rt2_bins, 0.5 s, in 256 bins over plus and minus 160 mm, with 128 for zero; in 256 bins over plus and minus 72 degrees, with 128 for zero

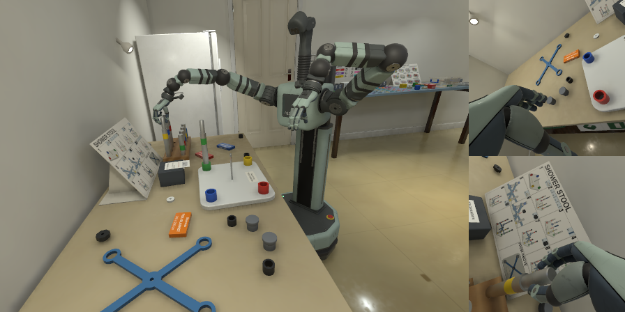R 648 -465 235, -1 0 -100, 99 -11 -1, 24, tips 13 20 105, 20 57 106, 5 57 106, -9 34 55. L 473 234 294, 0 0 -100, -100 0 0, 81, tips 13 10 103, 18 -89 104, 3 -89 105, -11 -90 102. Base. Camera 1181 650 521, -62 -67 -40, -72 70 -5

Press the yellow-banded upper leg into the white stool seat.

0 128 128 128 128 128 128 253 129 139 125 127 123 126 128 122 125 128 129 126 128 128 128 128 128 128 0 128 128 128 128 128 128 128 128 128 128 128 128 128 128 128
